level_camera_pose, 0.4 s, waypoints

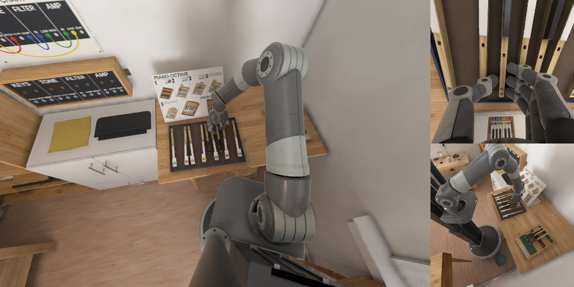R 13 886 546, -5 100 0, -99 -5 -16, 16, tips 0 -21 176, 30 18 178, 0 18 178, -30 18 178. Base. Camera 918, 0 90 44, 100 0 0
R503721387495600500401495484016t500500500i500500500m500500500r500500500 B500500500

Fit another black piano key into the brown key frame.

R503722387495600500401495484010t500504500i500497501m500496500r500496500
